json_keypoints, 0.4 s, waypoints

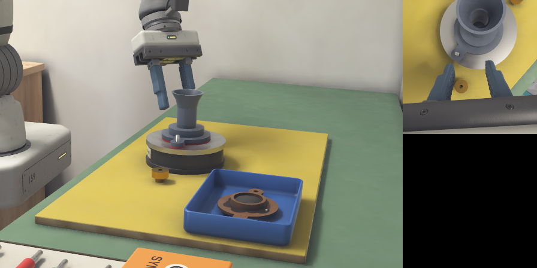R 483 -129 99, 30 -35 -89, -75 -66 1, 42. Camera 694 -1129 325, -16 95 -27, 98 18 4
{"arm": {"points": [447.8, -87.3, 205.7, 506.5, -109.1, 98.9, 460.0, -149.5, 99.3]}}

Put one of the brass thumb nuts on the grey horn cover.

{"arm": {"points": [479.8, -92.6, 183.0, 503.4, -72.7, 63.1, 457.0, -113.1, 63.0]}}
